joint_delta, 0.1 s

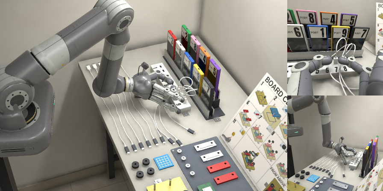R joints -28 66 18 117 64 -107 110, 605 330 73, 97 14 -19, 14 -99 0, 15, tips 0 -20 158, 30 124 157, 0 18 160, -30 123 158. Torso joints 844. Base. Camera 361 -1024 1251, 7 74 -67, 100 -9 1

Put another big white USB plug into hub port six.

R513464551523540557468501t500500500i500500500m500500500r500503497 B500500500
